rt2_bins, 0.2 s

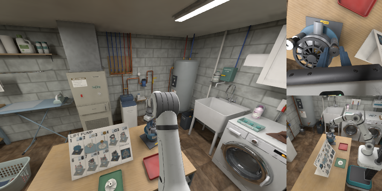R 620 -140 211, 0 0 -100, -48 88 0, 25. Base. Camera 12 121 779, 87 -29 -39, -32 -95 0

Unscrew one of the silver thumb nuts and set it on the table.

0 128 128 129 127 127 212 255 128 128 128
